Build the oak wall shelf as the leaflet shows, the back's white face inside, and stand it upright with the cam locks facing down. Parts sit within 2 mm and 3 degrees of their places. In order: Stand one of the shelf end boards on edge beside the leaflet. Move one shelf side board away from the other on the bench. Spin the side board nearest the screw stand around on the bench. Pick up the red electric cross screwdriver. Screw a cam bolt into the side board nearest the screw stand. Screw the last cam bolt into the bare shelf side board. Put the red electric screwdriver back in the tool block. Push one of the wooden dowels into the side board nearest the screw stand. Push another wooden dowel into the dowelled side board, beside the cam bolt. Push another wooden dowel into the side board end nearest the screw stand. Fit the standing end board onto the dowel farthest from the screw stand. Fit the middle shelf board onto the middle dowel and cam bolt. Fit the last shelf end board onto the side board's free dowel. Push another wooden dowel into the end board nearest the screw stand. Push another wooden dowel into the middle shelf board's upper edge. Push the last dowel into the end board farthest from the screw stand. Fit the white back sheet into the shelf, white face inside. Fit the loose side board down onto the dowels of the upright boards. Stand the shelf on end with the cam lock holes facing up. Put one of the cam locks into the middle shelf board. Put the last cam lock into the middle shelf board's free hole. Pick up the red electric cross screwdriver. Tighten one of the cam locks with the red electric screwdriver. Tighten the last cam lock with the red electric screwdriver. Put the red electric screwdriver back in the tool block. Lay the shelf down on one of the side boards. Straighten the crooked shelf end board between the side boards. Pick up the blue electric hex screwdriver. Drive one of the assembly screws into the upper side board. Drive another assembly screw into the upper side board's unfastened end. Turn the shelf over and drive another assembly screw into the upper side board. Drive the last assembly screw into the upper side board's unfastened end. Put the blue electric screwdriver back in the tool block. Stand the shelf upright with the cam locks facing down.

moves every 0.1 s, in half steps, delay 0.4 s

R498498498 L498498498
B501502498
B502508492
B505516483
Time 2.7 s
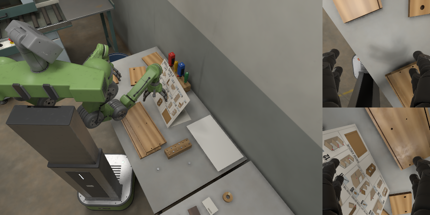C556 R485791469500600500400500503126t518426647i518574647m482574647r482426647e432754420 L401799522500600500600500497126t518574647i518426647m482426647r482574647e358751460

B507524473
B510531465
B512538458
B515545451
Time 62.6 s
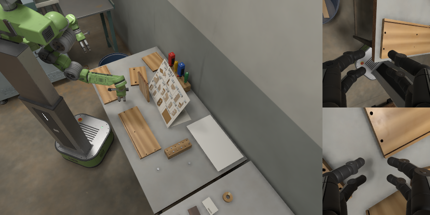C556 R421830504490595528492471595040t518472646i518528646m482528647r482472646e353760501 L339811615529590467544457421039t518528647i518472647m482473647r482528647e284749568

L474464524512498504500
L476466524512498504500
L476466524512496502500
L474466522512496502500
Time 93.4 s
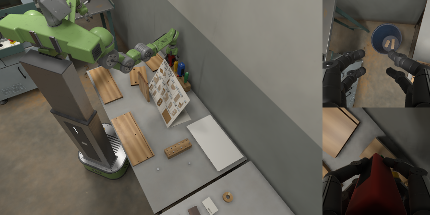C556 R517813579500600500596500473021t519482645i518519645m482517644r482483645e466740522 L355747635510587548560534427039t518528647i518472647m482473647r482528647e336739544

R496496496
hold
R496492498e502482504
R498470498e500478504
R498446498t499526487i500461477m500465480r500536479
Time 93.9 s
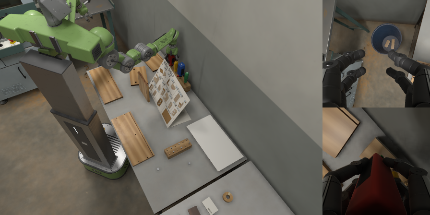C556 R517812579500600500596500473021t519482645i518519645m482517644r482483645e466740522 L355747635510587548560534427039t518528647i518472647m482473647r482528647e336739544

R496436496t499524488i500463479m500467482r500534481
R496430498t499527486i500459475m500463478r500538477
R496428498t499531482i500455470m500459473r500542472
R494428500502498498500t499534480i500452465m500455469r500545468
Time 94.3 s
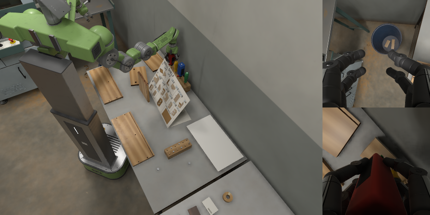C556 R517809579500600500596500473021t519482645i518519645m482517644r482483645e466738522 L355747635510587548560534427039t518528647i518472647m482473647r482528647e336738544

R486426502506492496500
R476428504510488494500
R476438504510488494500
R478448504510490494500
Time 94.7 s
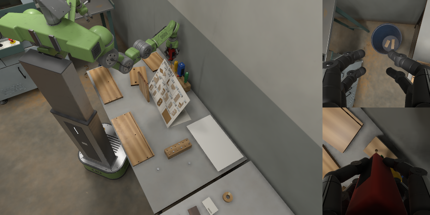C556 R517795579500600500596500473021t519482645i518519645m482517644r482483645e465733521 L355747635510587548560534427039t518528647i518472647m482473647r482528647e336738544

R476438506512486492500e482502488
R470424508514482490500e478500486
R466416508516480490500e478494486
R466418506514478490500e480492490
